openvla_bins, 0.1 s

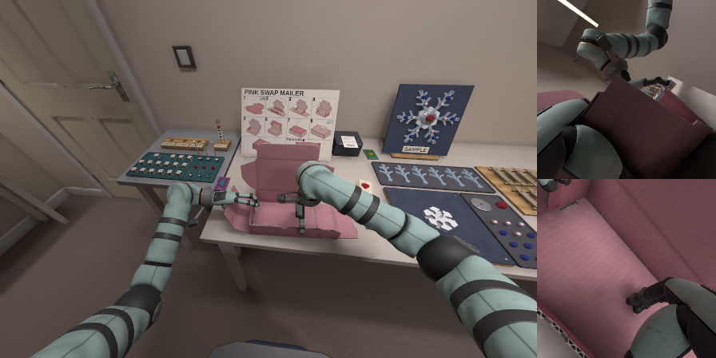R 100 138 567, -1 95 31, 7 -31 95, 81, tips 13 -6 102, 18 88 104, 3 88 105. L -73 99 597, 66 48 58, -75 45 49, 74, tips 14 2 105, 18 -84 105, 3 -85 105. Base. Camera 535, -2 -71 -70

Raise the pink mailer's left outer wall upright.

128 128 128 128 128 128 254 128 128 128 128 128 128 128 128 128 131 124 124 128 133 123 236 128 128 128 128 128 128 128 128 128 128 128 128
